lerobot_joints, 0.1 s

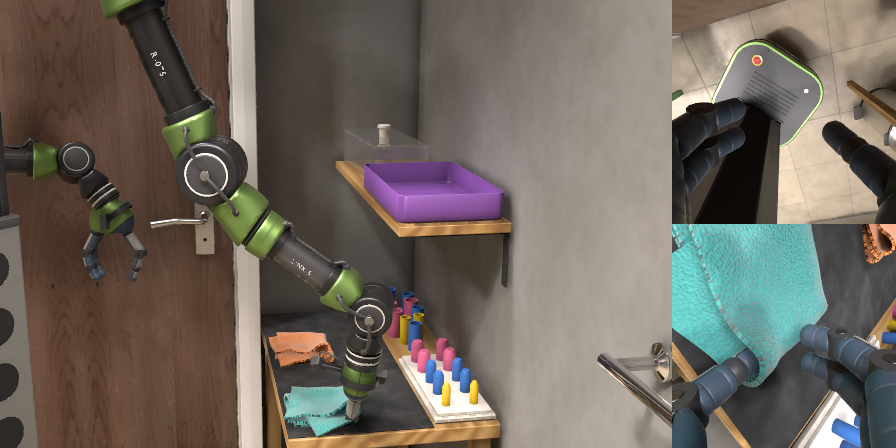R joints 57 15 40 5 -64 -94, 367 -459 794, 52 50 -70, 64 32 70, 23, tips 0 -21 145, 12 20 147, -12 19 147. L joints -34 -32 117 23 -52 142, 258 60 955, 0 0 -100, 45 -89 0, 56, tips 0 37 145, 12 -36 147, -12 -36 146. Torso joints 838. Base. Camera -812 -1319 1480, 77 59 -24, 61 -79 0
{"right_j1.pos": 56.5, "right_j2.pos": 15.0, "right_j3.pos": 39.7, "right_j4.pos": 5.4, "right_j5.pos": -63.6, "right_j6.pos": -94.3, "right_grip.pos": 19, "right_thumb_x.pos": 0.0, "right_thumb_y.pos": -21.0, "right_thumb_z.pos": 145.4, "right_index_x.pos": 11.5, "right_index_y.pos": 19.7, "right_index_z.pos": 146.5, "right_middle_x.pos": -11.5, "right_middle_y.pos": 19.5, "right_middle_z.pos": 146.6, "left_j1.pos": -34.0, "left_j2.pos": -31.6, "left_j3.pos": 117.3, "left_j4.pos": 23.3, "left_j5.pos": -51.8, "left_j6.pos": 141.8, "left_grip.pos": 44, "left_thumb_x.pos": 0.0, "left_thumb_y.pos": 36.8, "left_thumb_z.pos": 145.3, "left_index_x.pos": 11.5, "left_index_y.pos": -35.9, "left_index_z.pos": 146.7, "left_middle_x.pos": -11.5, "left_middle_y.pos": -35.9, "left_middle_z.pos": 146.4, "t1.pos": 838.4, "forward.pos": 0.0, "left.pos": 0.0, "turn_left.pos": 0.0}

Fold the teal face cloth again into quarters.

{"right_j1.pos": 58.1, "right_j2.pos": 15.2, "right_j3.pos": 39.9, "right_j4.pos": 5.1, "right_j5.pos": -64.1, "right_j6.pos": -95.7, "right_grip.pos": 24, "right_thumb_x.pos": 0.0, "right_thumb_y.pos": -24.9, "right_thumb_z.pos": 145.4, "right_index_x.pos": 11.5, "right_index_y.pos": 23.6, "right_index_z.pos": 146.6, "right_middle_x.pos": -11.5, "right_middle_y.pos": 23.4, "right_middle_z.pos": 146.7, "left_j1.pos": -34.0, "left_j2.pos": -31.6, "left_j3.pos": 117.3, "left_j4.pos": 23.3, "left_j5.pos": -51.8, "left_j6.pos": 141.8, "left_grip.pos": 44, "left_thumb_x.pos": 0.0, "left_thumb_y.pos": 36.8, "left_thumb_z.pos": 145.3, "left_index_x.pos": 11.5, "left_index_y.pos": -36.4, "left_index_z.pos": 146.8, "left_middle_x.pos": -11.5, "left_middle_y.pos": -36.2, "left_middle_z.pos": 146.4, "t1.pos": 838.4, "forward.pos": 0.0, "left.pos": 0.0, "turn_left.pos": 0.0}
